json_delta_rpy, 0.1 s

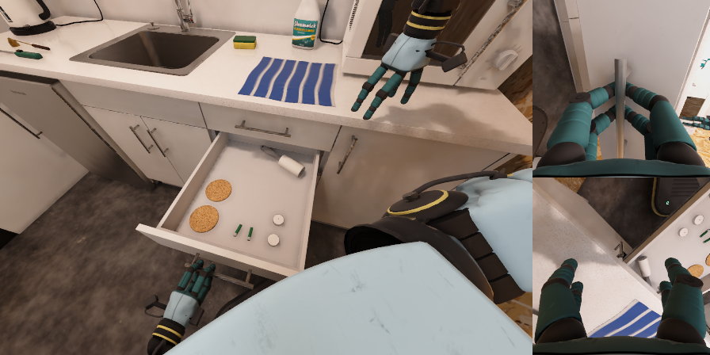R 327 -479 345, 0 0 -100, 0 100 0, 112, tips 19 -66 131, 19 66 131, -19 66 131, -19 -66 131. L 280 64 35, 67 -67 -31, 22 -22 95, 0, tips 18 3 130, 19 -5 130, -19 -4 130, -19 3 128. Camera 115 -38 584, 52 -29 -81, -49 -87 0

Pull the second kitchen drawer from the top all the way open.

{"left": {"position": {"x": -3.1, "y": 3.7, "z": 0.1}}}
